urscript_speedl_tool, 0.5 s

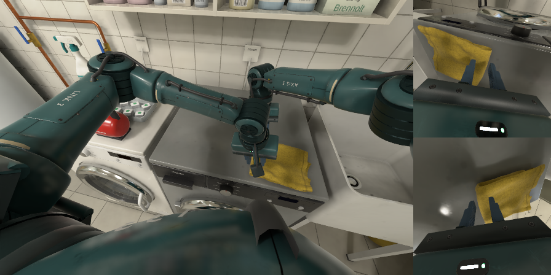R 189 408 379, 16 96 -25, 91 -24 -33, 30. L 152 404 273, 28 95 13, -91 22 34, 30. Base. Head 18 47. Camera 467, 0 74 68, 100 0 0

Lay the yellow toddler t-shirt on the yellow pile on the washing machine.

speedl(in_tool([0.000, -0.003, -0.001, 0.00, 0.00, 0.00]), a=5) # right
rq_move(185) # right
speedl(in_tool([-0.001, 0.003, -0.001, 0.00, 0.00, -0.02]), a=5) # left
rq_move(186) # left
set_base([0.000, 0.000, 0.000])
set_head([0.00, 0.00])
